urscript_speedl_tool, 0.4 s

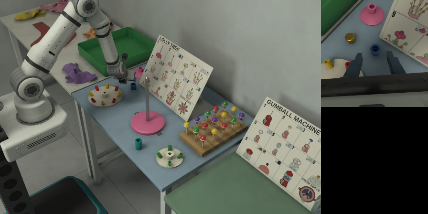R -168 1098 1567, 21 73 65, 97 -6 -24, 52. Base. Camera 1191, 0 64 77, 100 0 0

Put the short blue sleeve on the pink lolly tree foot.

speedl(in_tool([-0.008, 0.007, 0.027, -0.02, 0.04, 0.19]), a=5)
rq_move(135)
set_base([0.000, 0.000, 0.000])
